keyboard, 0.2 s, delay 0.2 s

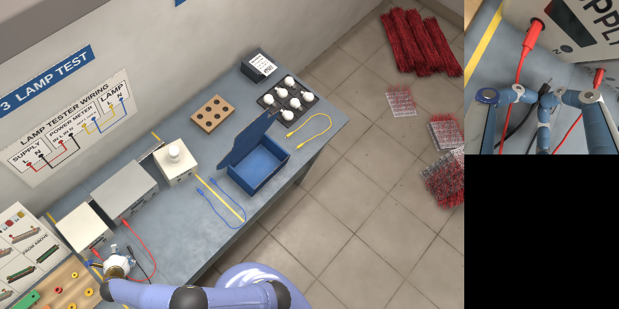R -322 1413 261, -17 82 55, 72 -28 64, 7, tips 0 -14 132, 6 4 128, -9 9 131. Base. Camera 1437, 6 90 44, 100 -7 0

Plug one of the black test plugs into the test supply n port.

> r2 x7
